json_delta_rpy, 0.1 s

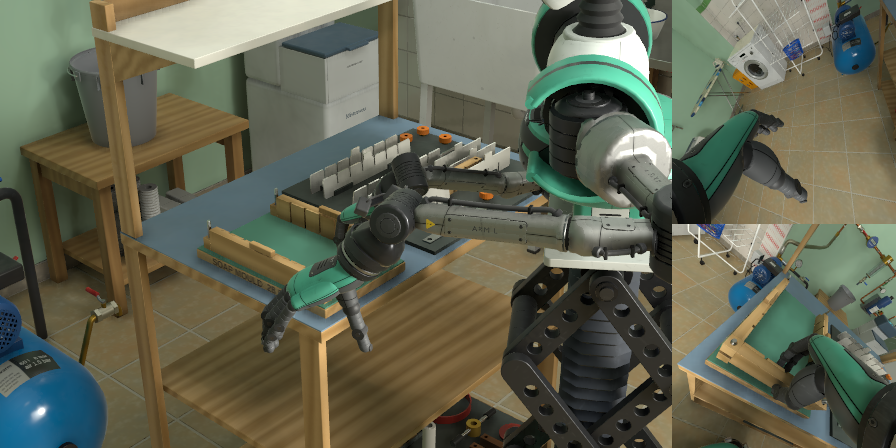R 404 -102 872, 3 0 -100, 87 -50 2, 26, tips 15 26 124, 23 67 125, 7 68 125, -10 40 62, -21 39 56. L 336 449 1069, 0 0 -100, -100 0 0, 96, tips 15 12 123, 21 -106 124, 4 -106 125, -13 -107 122, -28 -104 102. Base. Camera 46 1548 1833, 21 -86 -47, -98 -22 -3

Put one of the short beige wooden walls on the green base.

{"right": {"ring": {"ring_x": 0.0, "ring_y": 0.1, "ring_z": 1.5}, "little": {"little_x": -0.5, "little_y": -0.5, "little_z": 1.7}}}
